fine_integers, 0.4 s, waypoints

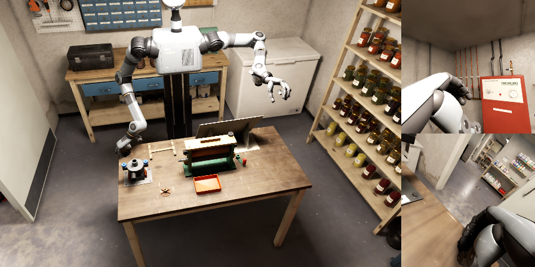R 285 -419 19, 2 -4 -100, 21 -98 4, 25, tips 17 24 123, 25 66 125, 6 65 124, -13 40 62. L 591 424 550, 81 -13 -58, -52 -62 -58, 45, tips 17 -16 123, 26 -77 125, 6 -77 125, -13 -40 67. Base. Camera 1579 -204 1288, -73 17 -66, 22 98 1
28472,-41897,1867,30832,3259,198,2502,1671,2403,12312,2522,6576,12456,560,6532,12448,-1319,4017,6245,59078,42365,54986,-22724,11812,-12571,4462,1724,-1613,12341,2632,-7742,12468,560,-7710,12479,-1312,-4045,6684,0,0,0

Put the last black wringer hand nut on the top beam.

28481,-41874,5786,30838,3259,204,1002,1862,4074,11878,2422,5780,12258,560,5714,12177,-1323,4117,5769,59073,42368,54985,-22736,11811,-12575,4490,1752,-1582,12322,2628,-7744,12466,560,-7704,12483,-1314,-4044,6694,0,0,-1
